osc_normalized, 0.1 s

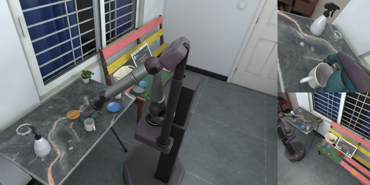R 417 275 820, -1 0 -100, 79 61 -1, 59, tips 15 9 125, 23 83 126, 6 83 126, -10 42 56, -22 42 51. Base. Camera -216 909 1771, 33 -71 -62, -88 -47 7

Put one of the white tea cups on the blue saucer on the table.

[-0.002, -0.072, 0.002, -0.005, -0.006, 0.111, 0.08, 0.000, 0.000, 0.000, 0.000, 0.000, 0.000, 0.000, 0.000, 0.000, 0.000, 0.000, 0.000, 0.000, 0.000, 0.000, 0.000, 0.000, 0.000]
